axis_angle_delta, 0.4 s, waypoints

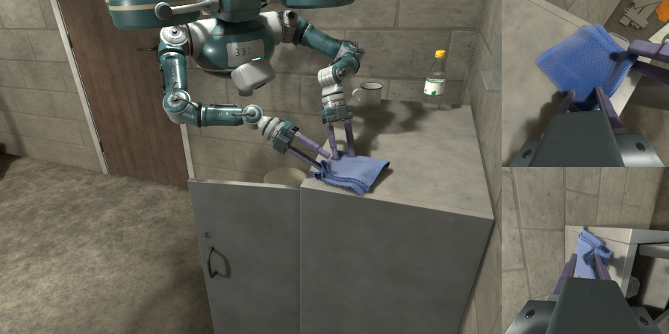R 482 70 953, 69 58 -43, -32 -28 -90, 33. L 443 167 930, 49 -6 -87, -14 -99 0, 40. Camera 1237 -397 1435, -82 29 -49, 36 93 -7

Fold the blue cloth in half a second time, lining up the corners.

right position: -0.3 -0.3 0.0; rotation: -0.61 0.79 -0.01 2.5; gripper: 3.8
left position: 0.0 0.0 0.0; rotation: 0.54 0.84 -0.03 0.1
